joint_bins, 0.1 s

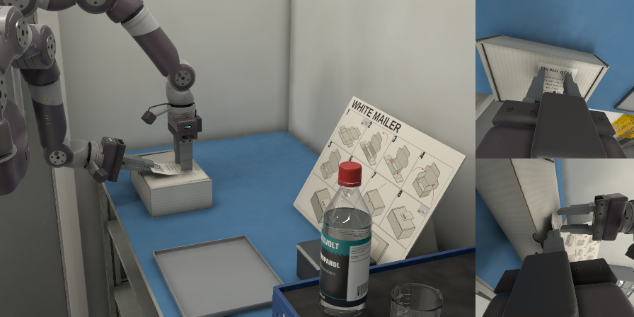R joints -65 61 37 71 68 -68 -100, 432 153 874, 95 0 -31, 31 0 95, 0. L joints -5 46 32 67 -1 35 6, 521 150 872, 0 0 -100, 1 -100 0, 40. Torso joints 763. Base. Camera 108 -1364 1494, 32 87 -37, 94 -35 -1

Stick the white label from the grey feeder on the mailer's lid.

128 128 128 128 128 128 128 0 128 129 128 127 128 128 128 109 128 128 128 128
